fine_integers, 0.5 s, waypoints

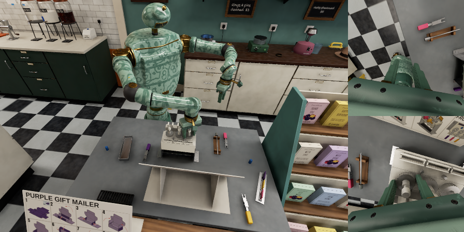R 553 -124 167, 0 0 -100, -29 -96 0, 47. L 491 199 237, 0 -1 -100, 25 -97 0, 34. Base. Camera 1007 -582 858, -60 46 -66, 61 80 1
55343,-12407,16707,-31086,4524,77,4705,49150,19892,23740,31110,4007,-81,3397,0,0,0

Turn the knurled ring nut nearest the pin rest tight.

55299,-12411,16748,-31084,4530,75,3105,49141,19888,23737,31113,4002,-73,3397,15,-13,1
